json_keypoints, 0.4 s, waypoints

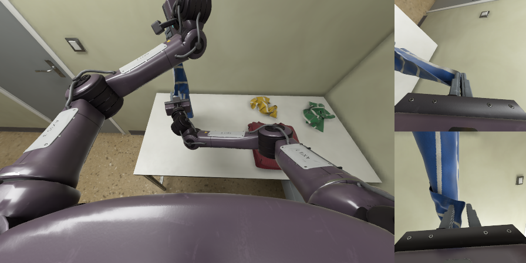R 639 110 1179, 97 21 -7, -21 98 0, 27. L 700 108 1416, 69 48 -55, 45 32 84, 2. Base. Head 0 57. Camera 128 1 1637, 54 0 -84, 0 -100 0
{"right": {"points": [522.0, 84.6, 1188.1, 643.9, 87.2, 1179.5, 634.0, 132.8, 1179.4]}, "left": {"points": [617.8, 49.8, 1482.0, 704.9, 111.1, 1425.6, 695.2, 104.2, 1407.2]}, "base": [0.0, 0.0, 0.000], "head": [0.001, 1.001]}

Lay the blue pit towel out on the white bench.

{"right": {"points": [525.6, 85.8, 1188.2, 644.7, 101.6, 1179.4, 640.4, 121.1, 1179.4]}, "left": {"points": [617.8, 49.8, 1482.1, 704.5, 110.9, 1425.0, 695.5, 104.5, 1408.1]}, "base": [-0.1, -0.1, 0.000]}
